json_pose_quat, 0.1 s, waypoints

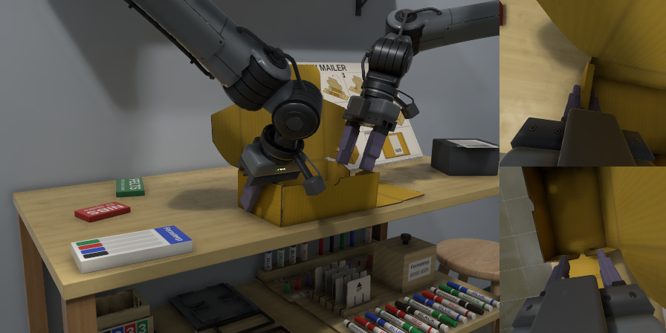R 324 -120 76, 3 35 -94, 100 -1 3, 54. L 347 99 23, 58 -1 -81, -1 -100 0, 14. Base. Camera -326 535 254, 83 -52 -21, -54 -84 0
{"right": {"position": [0.324, -0.120, 0.076], "rotation": [0.114, -0.697, -0.694, -0.138], "gripper": 0.054}, "left": {"position": [0.347, 0.099, 0.023], "rotation": [0.002, 0.953, -0.002, 0.305], "gripper": 0.014}, "base": [0.000, 0.000, 0.000]}

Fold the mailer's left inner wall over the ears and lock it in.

{"right": {"position": [0.318, -0.128, 0.086], "rotation": [0.112, -0.698, -0.694, -0.135], "gripper": 0.055}, "left": {"position": [0.347, 0.099, 0.015], "rotation": [0.000, 0.949, 0.003, 0.315], "gripper": 0.004}, "base": [0.000, 0.001, 0.000]}
